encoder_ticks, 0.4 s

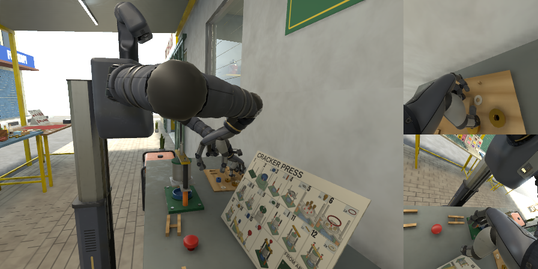R joints 79 72 -87 120 -60 89 83, 319 -266 252, 0 0 -100, -80 60 0, 50, tips 15 14 125, 24 79 125, 6 79 126, -10 40 66, -21 39 59. L joints 58 31 -93 87 24 -73 100, 575 162 38, 0 0 -100, -90 -44 0, 22, tips 16 -21 106, 17 -73 108, 7 -44 74, -10 -40 66, -22 -39 59. Torso joints 849. Base. Camera 162 -871 466, 20 97 -17, 98 -20 1
2943,2866,1059,3410,1362,3060,2994,50,15,14,125,24,79,125,6,79,126,-10,40,66,-21,39,59,2713,2395,994,3033,2321,1214,3187,22,16,-21,106,17,-73,108,7,-44,74,-10,-40,66,-22,-39,59,849,0,0,2048

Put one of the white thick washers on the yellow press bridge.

2943,2866,1059,3409,1362,3060,2993,50,15,14,125,24,79,125,6,80,126,-10,40,66,-21,39,59,2704,2375,982,2998,2311,1227,3209,22,16,-20,106,17,-73,108,7,-44,74,-10,-40,66,-22,-40,60,849,0,0,2048
